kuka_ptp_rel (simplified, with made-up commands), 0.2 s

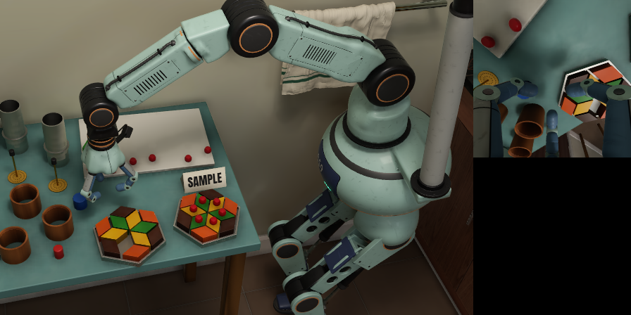R joints -4 48 66 0 56 -104, 613 44 71, 0 1 -100, -30 95 1, 46, tips 0 -31 133, 27 15 132, -27 15 132. Torso joints 250. Base. Camera 638 1125 1248, -21 -68 -70, -97 22 8

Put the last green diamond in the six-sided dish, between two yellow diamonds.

PTP_REL {A1 4.05, A2 0.50, A3 -1.08, A4 0.43, A5 0.70, A6 -7.76}
GRIP(45.9)
